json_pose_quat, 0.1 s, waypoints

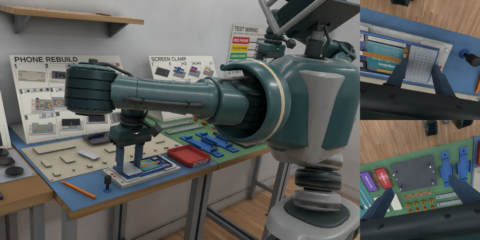R 312 -272 271, 0 0 -100, 0 100 0, 110. L 344 295 32, 0 1 -100, 0 100 1, 48. Base. Camera -346 793 460, 68 -67 -31, -67 -73 11
{"right": {"position": [0.312, -0.272, 0.271], "rotation": [0.000, 0.000, -1.000, 0.000], "gripper": 0.110}, "left": {"position": [0.344, 0.295, 0.032], "rotation": [0.000, 0.000, 1.000, 0.003], "gripper": 0.048}, "base": [0.000, 0.000, 0.000]}

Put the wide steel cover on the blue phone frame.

{"left": {"position": [0.346, 0.295, 0.032], "rotation": [-0.001, 0.002, 1.000, 0.003], "gripper": 0.046}}
